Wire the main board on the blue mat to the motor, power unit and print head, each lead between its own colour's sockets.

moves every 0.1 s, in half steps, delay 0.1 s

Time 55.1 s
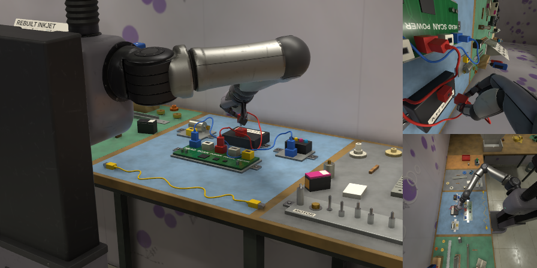C519 R519635673541570558419500558007t514526605i513552605m506537555r492535549e538573570

R496504500501500497500
R497510502501500494500i501495499m500499501r500500501
R497514502t500505499
R497512502m500500501
R496508500492500505500r500500501
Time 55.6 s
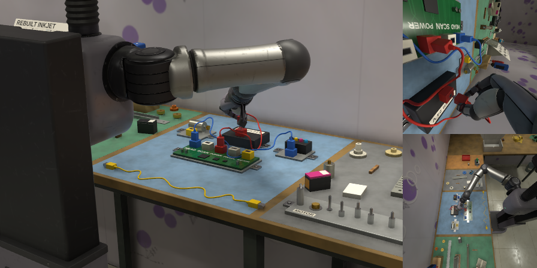C519 R519637673543569558419502558006t514526605i513553606m506537556r492535550e538575570

R485506502482496513500e477418550
R482508504477498519500e443360590
R482514504478500518500e395334627
R511496503483504511500e354338633
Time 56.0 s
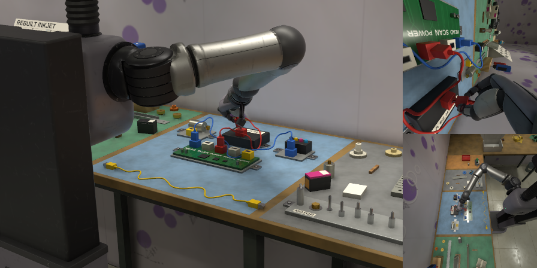C519 R516639673537576553417501556007t512525605i513553606m506537557r492535551e534565577

R527484502485506507500t502509498i500493498e367386604
R525482503484504508500t503510498i501492498r500500499e403440567
R513490502479502515500t501508498i501493498
R504496500472500520500t501506499i501494499
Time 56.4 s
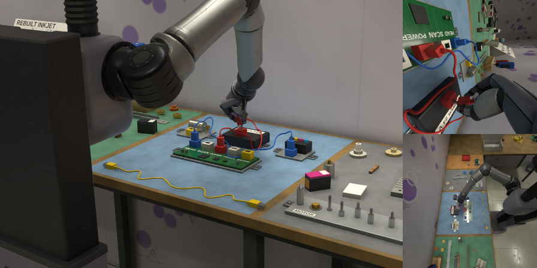C519 R518638674533583545419501558007t512525605i513552606m506537557r492535551e513544596

R501496502467500523500
R498498504464500525500
R498498504462500526500t501508498i501493498r500500501
R501500502464500525500
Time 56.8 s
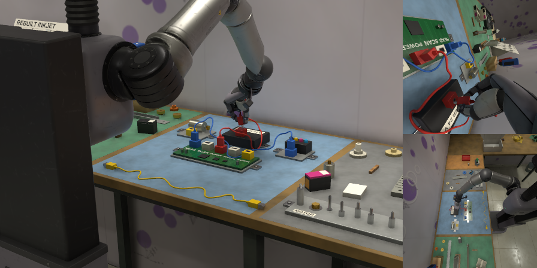C519 R519638674522593529418501558008t513524605i513552606m506537557r492535550e503544604

R502498503464500525500
R502500503465502524500
R499500503476502518500
hold
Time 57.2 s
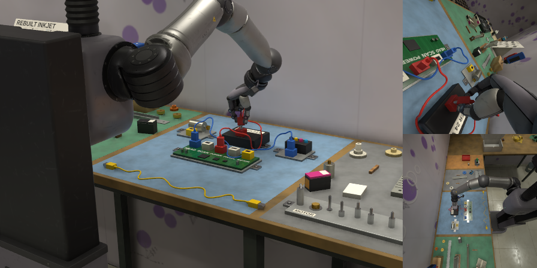C519 R519638674507599508418501557007t513525605i513552606m506537557r492535551e500553610

hold
R499496498500500500500
hold
R499498498
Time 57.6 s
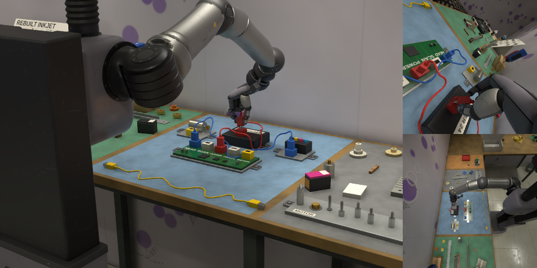C519 R519638674503600502418501558007t513525605i513552606m506537557r492535551e501556611

hold
R497496499t500508498i501492498
R497494499r500500499
R497492499
R497490499
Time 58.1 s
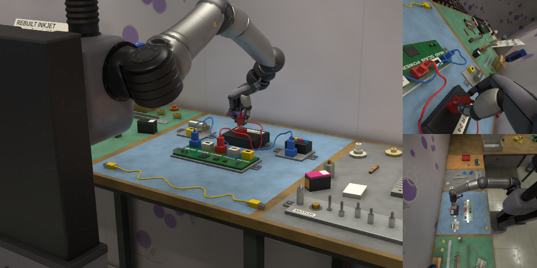C519 R519638674503600502418501558007t513525605i513552606m506537557r492535551e501556611

R497490499504500500500
R497490499511500498500
R498494497525502491500
R497496492539502487500e523448465
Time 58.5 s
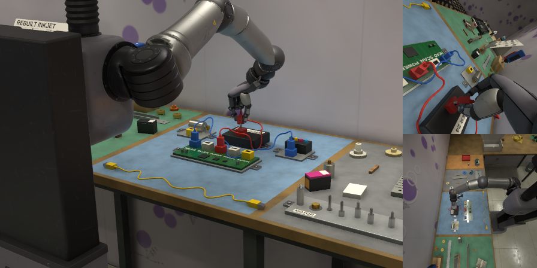C519 R519637674503600505418500558007t513525605i513552606m506537557r492535550e501554610

R496498490544504484500
R496498490541502486500
R496500493527502490500
hold
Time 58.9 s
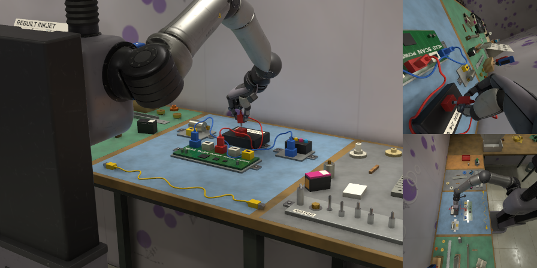C519 R519636673511595528419492558007t513525605i513552606m506537557r492535550e505546604

hold
hold
hold
R499504498514500503500
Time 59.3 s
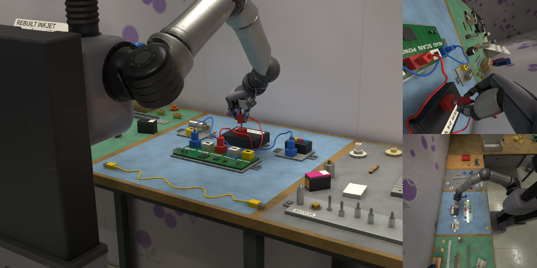C519 R519636673513593533419491558007t513525605i513552606m506537557r492535550e507545602

R498510497526502507500
R500514496524502509500
R500512496
R500506500494500509500i501493498r500500501
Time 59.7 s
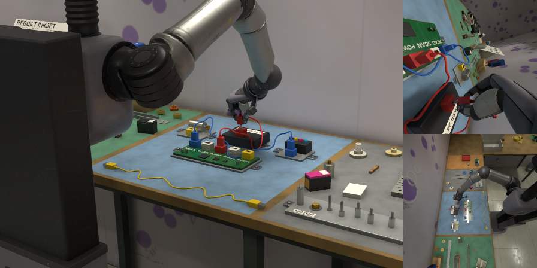C519 R519638673510590543420482557007t513525605i513552606m506537557r492535550e513547598

R498500504477500516500
R500500504467500523500
R500500504464500525500
R502500503464500525500
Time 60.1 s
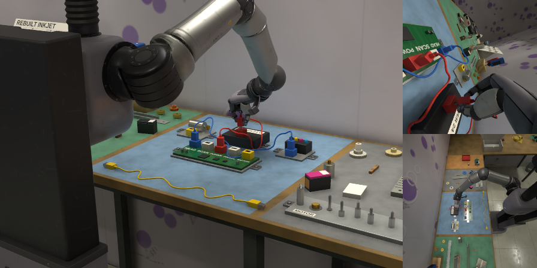C519 R519639673503594535422480559007t512525605i513552606m506537557r492535551e511550601

R501500502465500524500
R498500501476500518500
hold
Rt502508498i501492498r500500499
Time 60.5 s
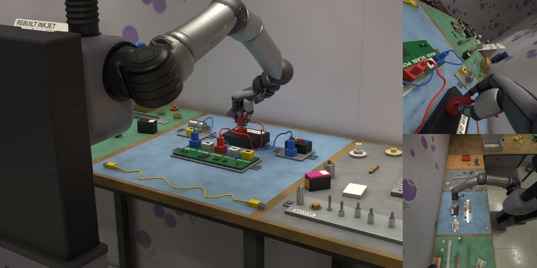C519 R519639673489598515424482563007t511525605i513552606m506537557r492535551e508556606

Rt502509498i501491498m500500499
Rt502510497i502490497r500500498
Rt502511497i502489496m500500498
Rm500500498r500501498
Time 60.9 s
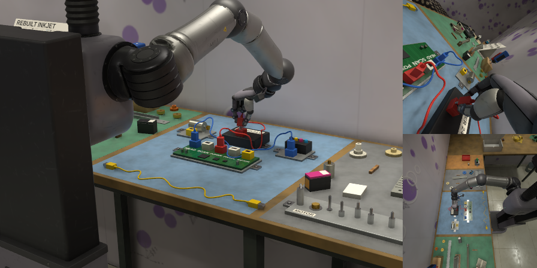C519 R519639673488598514425482563007t511526605i513552606m506537556r492535550e508557607

hold
Rt502513496i501487496m500501498
R498496501t502514496r500500499
R498492501
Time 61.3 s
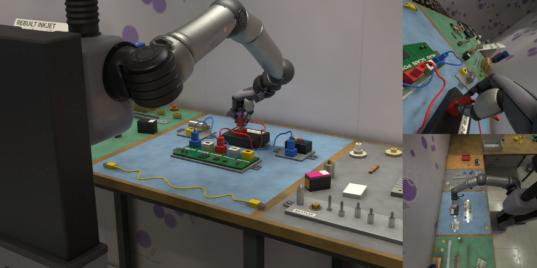C519 R519639673488598514425482563006t512525605i513551606m506537554r492536548e508557607

R498490501t501510498i501491498
R497488499502500499500t501508498i501493498m500499501r500500501
R496488498510500494500m500499502
R497490495523502488500i501492498r500499502
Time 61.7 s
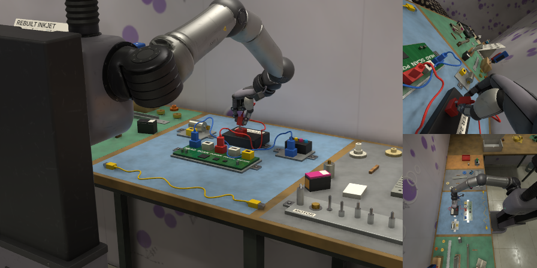C519 R519638673488598514425482563007t512525605i513552606m506538553r492536547e508556607

R496494493537502480500m499500502e524456464
R495498492546502476500
R495500492545500474500
R495500492538500478500
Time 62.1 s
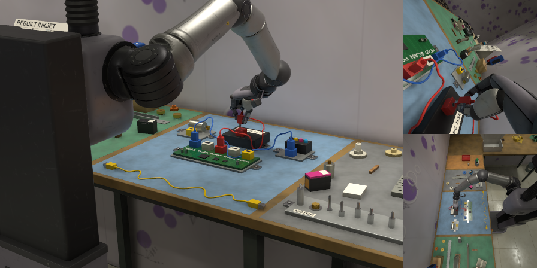C519 R519637673498595532423478560007t512525605i513552606m505537555r492535549e511550602

R495498496522500486500
R496498498510500494500
hold
hold
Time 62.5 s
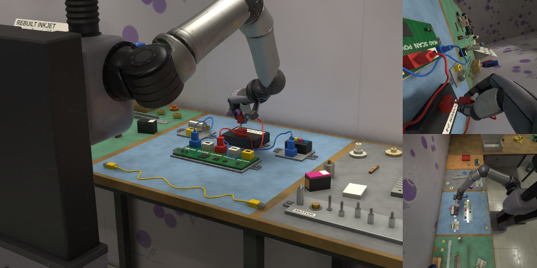C519 R519637673506588547421475556007t512525605i513552606m505537555r492535549e516548596

hold
R497504499506502494500
R497510499511504491500
R497514499511504491500i501492498m500500501r500500501
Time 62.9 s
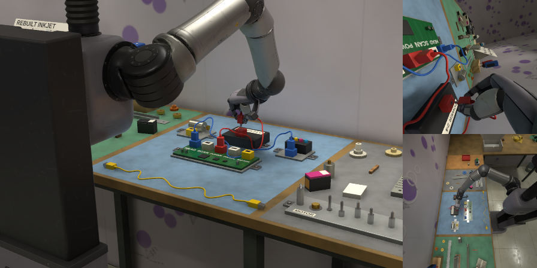C519 R519637673508587549421476556007t512525605i513552606m505537555r492535549e517548596

R497512499505502497500t501507499
R498506501492500505500
R499502503479500515500m500500501
R500500504470500521500
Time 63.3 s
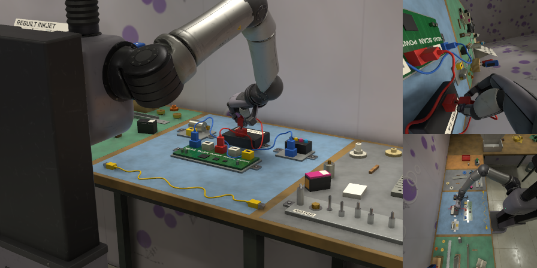C519 R519639673509586550422475557007t512525605i513552606m505537556r492535550e518550595

R500500504469500522500t501509498i501492498
R500500504467500523500t501510497i501491497
R500500504467500523500t502511497i502490497m500500499
R500502504467500523500t502511497i502489497m500500498r500500499
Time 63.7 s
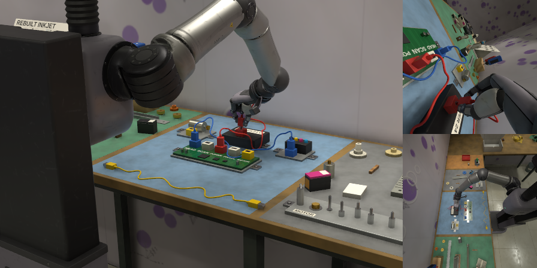C519 R519639673497594533425476562006t511526605i513552606m505537557r492535550e513551601

R499502503469500522500t503512497i502488497r500501498
R497502499477500516500i502487496m500500498
Rm500500498r500501498
Rm500501498
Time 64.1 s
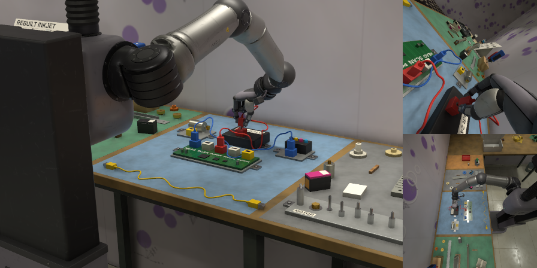C519 R520639674486598517428478565006t510526605i513552606m505537555r492536548e510557605

hold
hold
R495504496511492491500t504515496i502486495
R494504494521486485500t505523492i504478491m500499501
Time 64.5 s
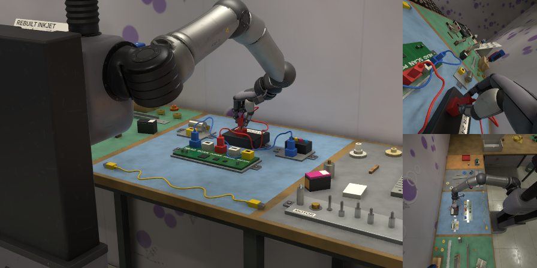C519 R519639673486598517428478565006t510526605i513551606m505538553r492536547e510557606

R494508494522486486500t506528488i505473487
R495510496515492493500t506529488m501500500
R499514498508498502500m500500499
R500516500i505473487
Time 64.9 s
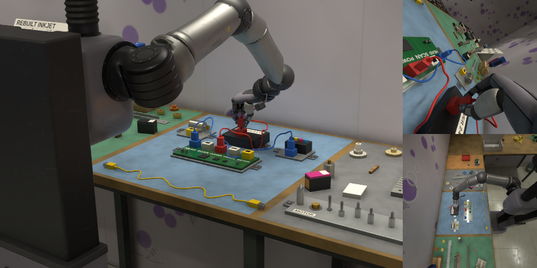C519 R519640673491596527422476558005t509527605i513551606m506538553r492536547e511556604

R498516501
R496518500499500498500
R494520501495500496500e501508502
R493524500
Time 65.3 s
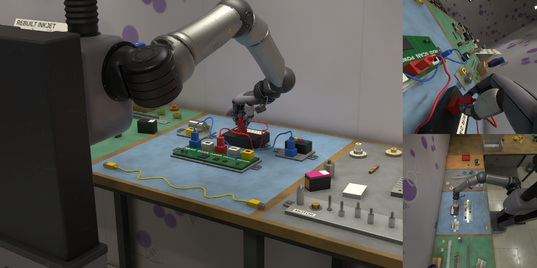C519 R519641673490596528422475558005t509527605i513551606m505537553r492536547e512557604

R496526500498498501500
R500522500504498507500
R501522502
R500522504501500502500
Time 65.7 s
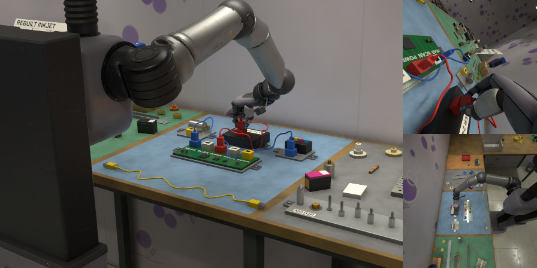C519 R519642673489595528422474557005t508527604i513551606m505538553r492536547e513558604

hold
R498522504
hold
hold
hold
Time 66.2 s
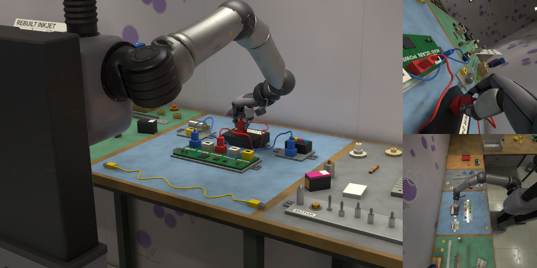C519 R519642673490595529422474557004t508527604i513551606m505538553r492536547e513558604

R499512503
R498504501t507527489
R498502501t506519493i503481492m500500502r500499502
R498502501498500501500t505503498i500497497m500499506r500499504
Rt504491500i499509499m500499505r500497506
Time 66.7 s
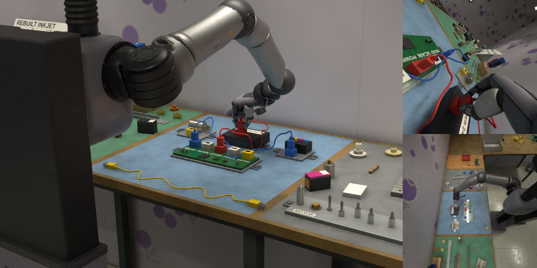C519 R519642673489595528422474557005t508527604i514551606m505538553r492536548e513557603

Rt504490500i499510499m500500507r500498506
Rt504490500i499510500m500500506r500499506
Rt502495500i500504500m500501506
R497502502t500499500m500501505r500500503
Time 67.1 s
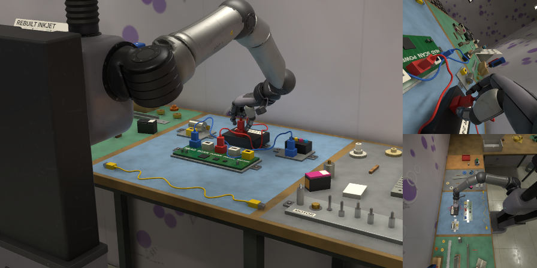C519 R519642673489596527422474557018t513518604i513561605m505536560r492533555e513558604

Rt499499500i500501500m500501505r500501500
R493496500r500500499
R490486495t500498500i500502500r500500498
R484472486502498496500m499502503
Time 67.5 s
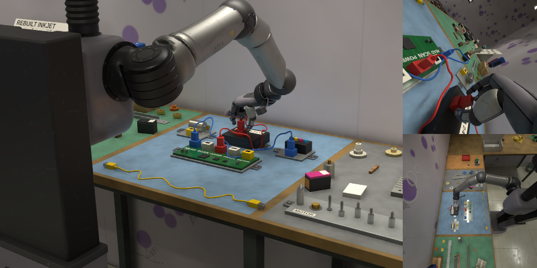C519 R519642672489595528422474558021t513516604i513563605m506536563r492534557e513557603

R482462478505496492500m499502502
R485458469512490481500m500501499
R490462461517484471500
R495468454526478458500m500500498
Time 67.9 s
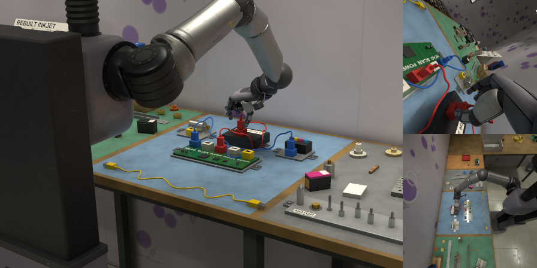C519 R517636669492595530420476555024t513515604i513565605m505538565r492534555e512549601

R498474452529476449500m500499498e504434446
R498480447528474443500e508436436
R498482444525476438500e513444430
R499484442522478432500
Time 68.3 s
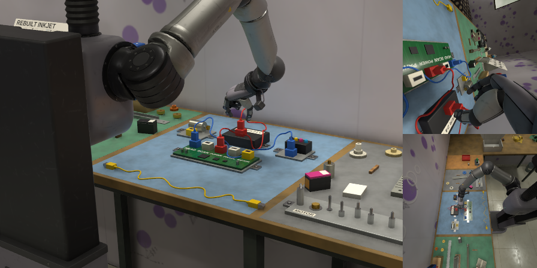C519 R518632662513588545409493541024t513514604i513564605m505537563r492534555e512538592

R501486441520482433500
R498490444511486442500
R495494451504490453500
R494496457500492458500e595574377
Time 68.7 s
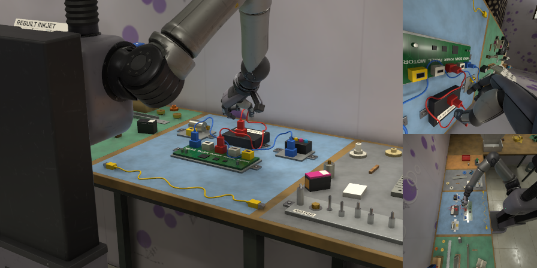C519 R519629652539572558408524532024t513514604i513564605m505537562r492534555e518532577

R495498451495494458500e590590380
R502496435490496450500e558568405
R501498419481498443500
R492504408466500446500
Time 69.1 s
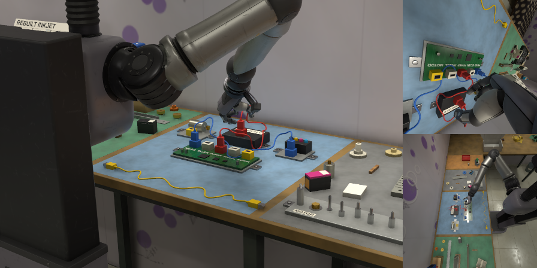C519 R519628643553561559416547527024t513514604i513564605m505537562r492534555e532543558

R489510403453502451500
R489518403442502463500
R490522405434500473500e448438561
R490526412429498485500e453454565
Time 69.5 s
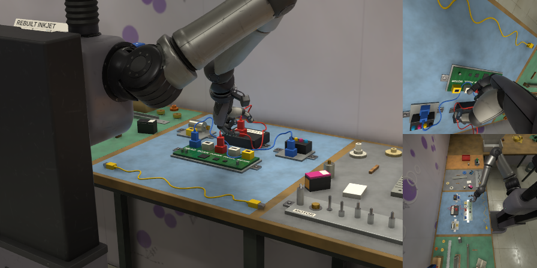C519 R518629627570555546434574512024t513514604i513564605m505537562r492534555e528537558

R489526418426498492500e462474564
R487528423426496499500e475496562
R486528429426492502500e489514561
R486528431426490506500
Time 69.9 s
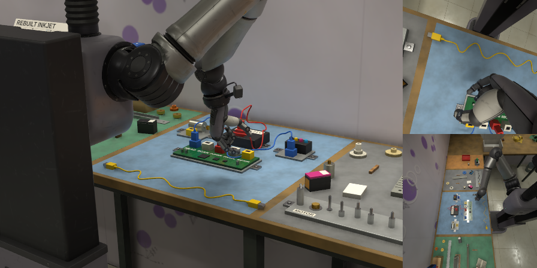C519 R517634611574564522440577478024t513514604i513564605m505537562r492534555e521531569

R485528434428488509500
R486530436430486513500
R487530437431482514500
R487530437430480516500
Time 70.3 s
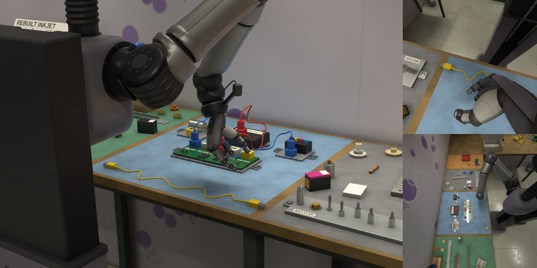C519 R514639599570571498440557444024t513514604i513564605m505537562r492534555e521537579

R486530440432480516500e502566560
R486528443436480519500e502570553
R487526449443480519500e501566544
R491520459456484516500
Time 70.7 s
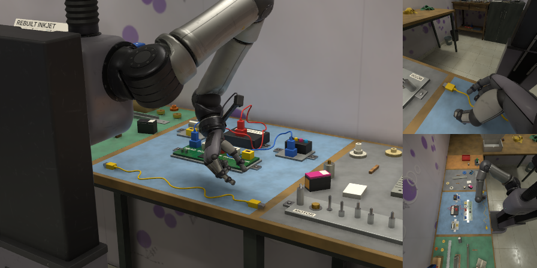C519 R512645587564573476444523420024t513514604i513564605m505537562r492534555e521547589

R494514471469488510500
R495508484
hold
hold
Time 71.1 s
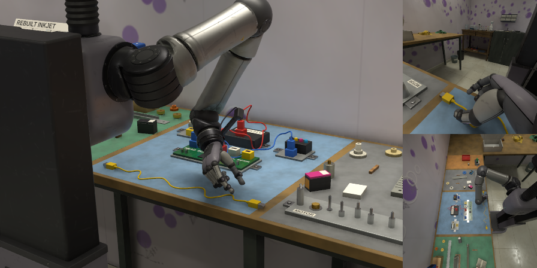C519 R511648581561571465451500413024t513514604i513564605m505537562r492534555e521555594

hold
R513504490500506500500t500501500i500499500
R528512478500512500500t500502500i500498500
R541522467500516500500t500507500i500494500m500500498r500500499
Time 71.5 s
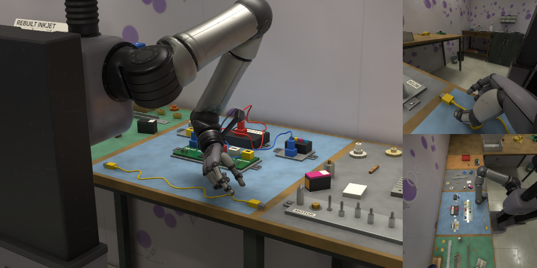C519 R512648580561571464449500414023t513515604i513564605m505537562r492534555e521555594

R543528466500516500500t500501500i500500501m500499500r500501500
R531526474500512500500t500504500i500496500m500500499r500500499
R518524487t500502500m500500501r500500501
R506516494t500504500i500494500
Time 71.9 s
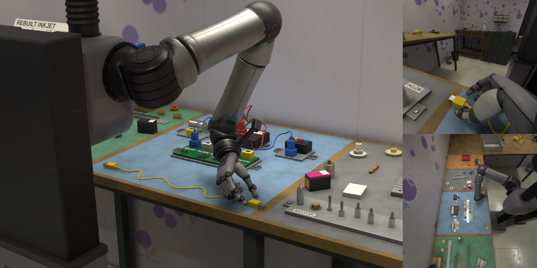C519 R519653575557571459442500419017t513519604i513560605m505536561r492534555e526557590

Rt500503500i500495500
R498502501t500504500i500495500
Ri500495500
Rt499504500i500495500
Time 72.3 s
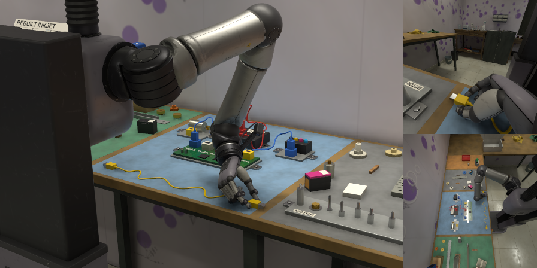C519 R519655574557571459442500419011t513522604i513555605m505536562r492534556e526559590

Rt499504500i500494500
Rt499504500i500493500
Rt500503499i501495498r500500499
Rt500507498i501491497m500500498r500500498
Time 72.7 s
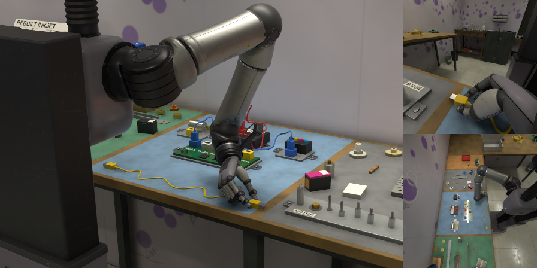C519 R519655574557571458441499419007t513524605i513552607m505536562r492534556e526559590

Rt501511496i502488495m500500497r500500497
hold
Rt500512497i502488496m500500497r500500498
R498492501t500511498i502489497r500500498
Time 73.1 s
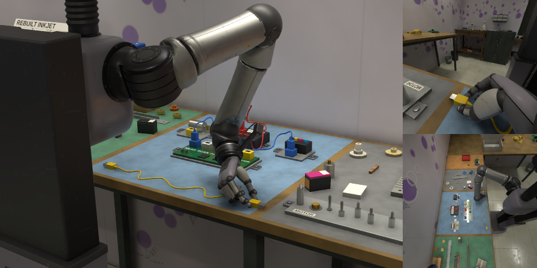C519 R519655574557571459442500419006t513525604i513550605m505537560r492534553e526559590

R499480506504502500500t500512497i502488496m500500497r500500498
R499464517513510502500t500510497i501490496r500500498
R500454531524518504500t501507498i501493498m500500497r500500498e518450442
R502448548536528506500t501506498i501494498r500501498
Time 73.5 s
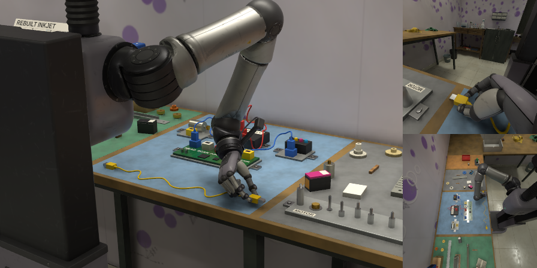C519 R519651576556573460439503421006t513525604i513551605m505537556r492534550e526556588

R503450562546534506500
R504452571554538507500m500500501r500501500
R502456572557540509500
R502458572557542509500
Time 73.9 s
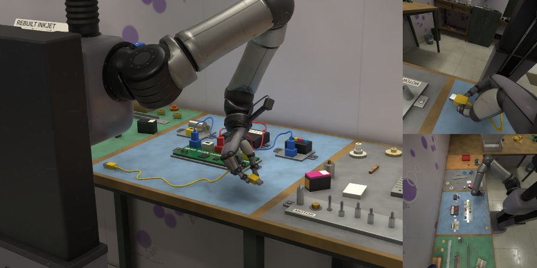C519 R520643587545585472424520438007t513524604i513551606m505537555r492535549e530547574

R502462572557542509500
R503466573556540507500
R503470573557540509500
R502474572557540509500
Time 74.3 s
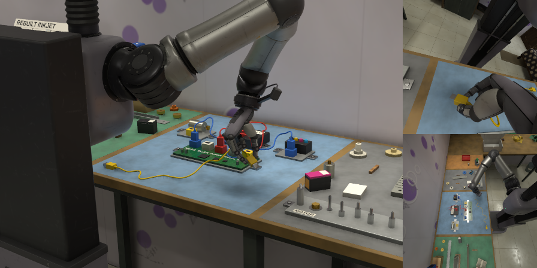C519 R520637600536593493411532468007t513525604i513551606m505537556r492535549e532544558

R502480572557540509500
R501484570556540507500
R500488573556540507500
R500492573556542510500
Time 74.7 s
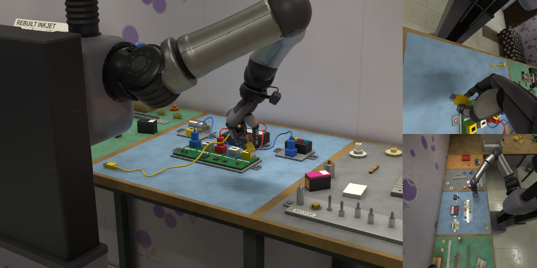C519 R521634613532593517405532502007t513525604i513551606m505537556r492535549e534547547

R500496573557542509500t501508498i501492498e509534466
R499500571557540509500t501509498i501491497m500501499r500500499e508528479
R499504571557540509500t501510498i501490497m500501498
R497510570555540508500t502511497i502489496r500501498
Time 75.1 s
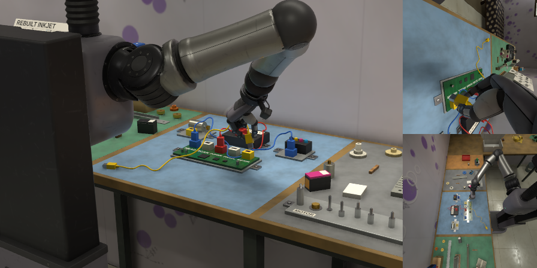C519 R521633627534585539408520535007t513525604i513551606m505537555r492535549e535552541

R496514569552536508500t502512497i502488496m500500498
R496520554544528506500
R498524539531520504500
R501524521518514503500
